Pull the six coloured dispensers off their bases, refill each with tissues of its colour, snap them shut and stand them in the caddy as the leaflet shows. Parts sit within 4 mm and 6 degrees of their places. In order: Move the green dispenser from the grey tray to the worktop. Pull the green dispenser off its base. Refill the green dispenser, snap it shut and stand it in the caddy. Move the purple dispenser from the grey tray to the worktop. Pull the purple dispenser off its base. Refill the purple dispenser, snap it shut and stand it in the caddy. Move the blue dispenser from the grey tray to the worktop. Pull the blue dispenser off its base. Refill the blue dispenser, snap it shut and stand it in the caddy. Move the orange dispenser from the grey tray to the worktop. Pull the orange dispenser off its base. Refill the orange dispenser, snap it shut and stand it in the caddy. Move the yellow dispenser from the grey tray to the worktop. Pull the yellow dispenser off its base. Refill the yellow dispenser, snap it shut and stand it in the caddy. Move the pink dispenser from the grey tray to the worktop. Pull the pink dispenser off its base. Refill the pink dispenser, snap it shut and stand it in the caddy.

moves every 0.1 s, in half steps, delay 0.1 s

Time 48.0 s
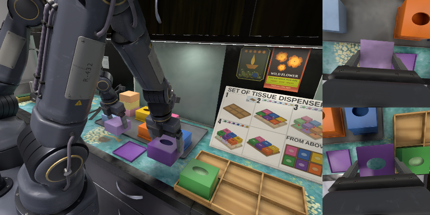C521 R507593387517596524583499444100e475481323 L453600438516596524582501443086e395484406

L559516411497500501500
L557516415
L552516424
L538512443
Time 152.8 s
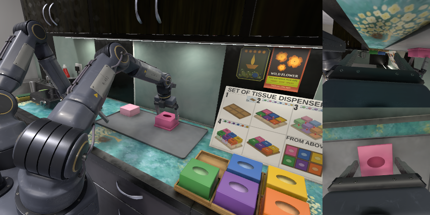C521 R513604476516595525584500446110e458519403 L427601439574547451555500583110e364500449

R499508497
hold
R501498498500500500476
hold
hold
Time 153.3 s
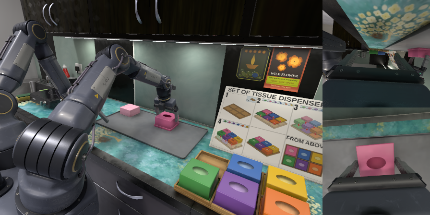C521 R512606476516595525584500446110e458520404 L427601439574547451555500583110e364500449

hold
hold
hold
hold
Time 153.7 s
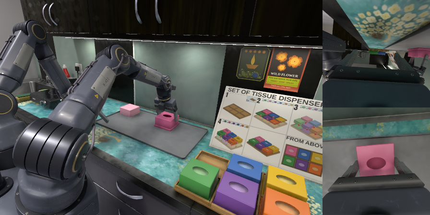C521 R512606476516595525584500446100e458520404 L427601439574547451555500583110e364500449

hold
R493476487
R485458474
R467458448
R450478421e448430461
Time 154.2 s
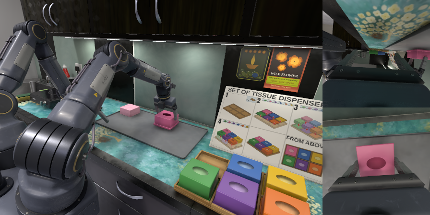C521 R511602474516595525584500446100e457516402 L427601439574547451555500583110e364500449

R438490405
R436492404
R439494403
R435496401
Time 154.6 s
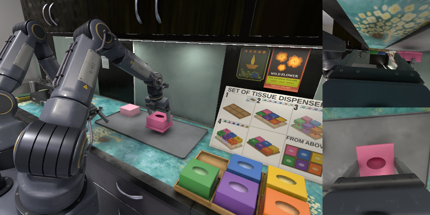C521 R500599457516595526584500446100e447501392 L427601439574547451555500583110e363500449

R435496401500502500500
R436494404 L505500496
R439494403e460460440 L522504485
R439496403497502501500e461464438 L545510467
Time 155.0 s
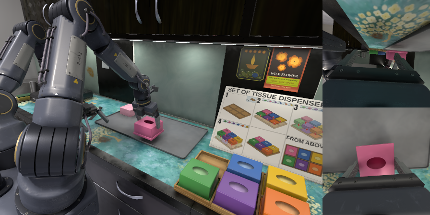C521 R487598438517595526584500446100e439489378 L428601439574547451555500583110e364501449

R439500403e464468435 L570518451
R440506409e471472439 L584524441
R451522426 L588524438
R467540448 L581522443
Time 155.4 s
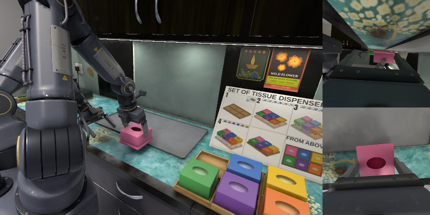C521 R474598418517595525584500445100e432482365 L440605430573547451555500583110e371504451

R484544471 L565518455
R495534488 L546512470
R496518498 L523504483501500498500
R498506499
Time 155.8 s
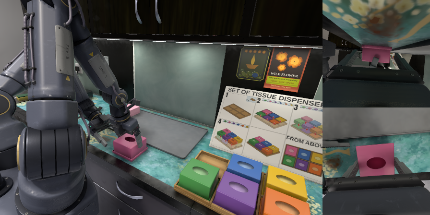C521 R470606412517596524584499445100e435482367 L454609421573547451555500583110e380509453

hold
hold
L522502485
L545506472
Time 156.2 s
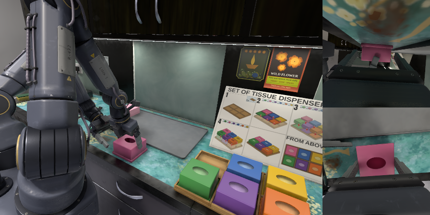C521 R470607412517595525583500445100e436483367 L455609421574547451556500583110e381510453

L550506466
L540506472
L520502484
L507500492
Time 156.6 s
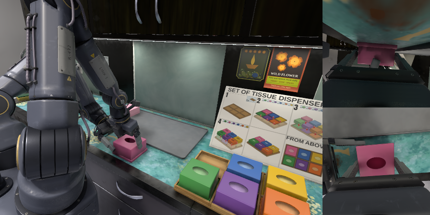C521 R470607412517595525583500445100e436483367 L464610415574547451556500583110e387513453

hold
L498498499500500500493
hold
hold
hold
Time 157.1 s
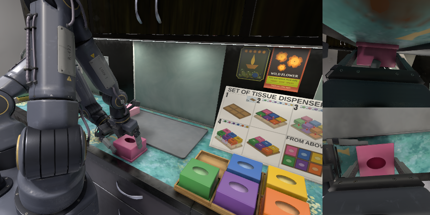C521 R470607412517595525583500445100e436483367 L464610414574547451556500583110e388513453

L501500498
hold
hold
L498504499
L498508499
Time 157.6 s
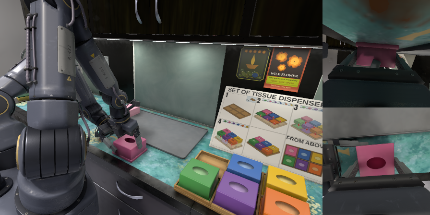C521 R470607412517595525583500445100e436483367 L465611414574547451556500583103e388513453

L500512500e511508501
R499500497 L501510498
R499494497
R499484497
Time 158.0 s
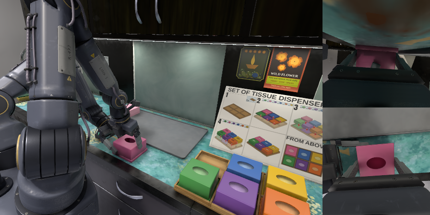C521 R470607412517595525583500445100e436483367 L465612414574546451556500583103e389515453

R498470499
R500466500
R500476500
hold
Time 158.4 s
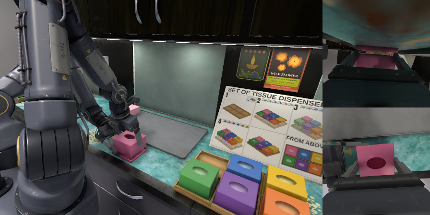C521 R470602412517596524584500445100e432481363 L465612414574546451556500583103e389515453

hold
R499498497
R502494496 L496500500
R516476488 L485480508
R534458475 L472460522504502502507
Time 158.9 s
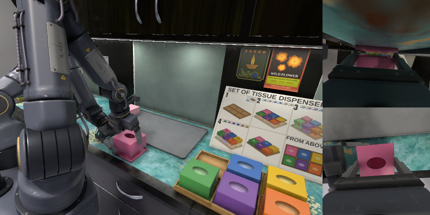C521 R470601411517596524584499445100e432481362 L464612415574546451556500583103e389515453

R560462455 L467458548516512504500
R584480441 L469470574528526506500
R600492433 L478480595541536508500
R600492433e572492464 L483486602547542510500
